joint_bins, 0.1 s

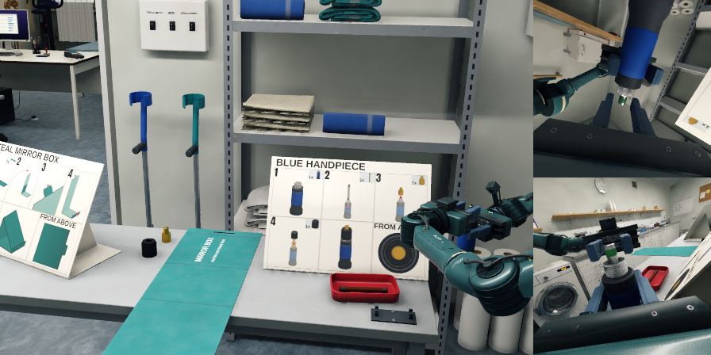R joints 33 58 -68 110 14 21 -143, 433 -83 147, 43 90 0, 90 -43 0, 42. L joints 55 21 -69 76 -32 62 -92, 427 -90 204, -37 -93 0, 93 -37 -1, 30. Torso joints 468. Base. Camera 207 1359 745, 44 -84 -32, -88 -47 1

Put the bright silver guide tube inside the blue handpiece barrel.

128 128 128 128 128 128 128 73 133 140 124 138 128 121 132 98 128 128 128 128
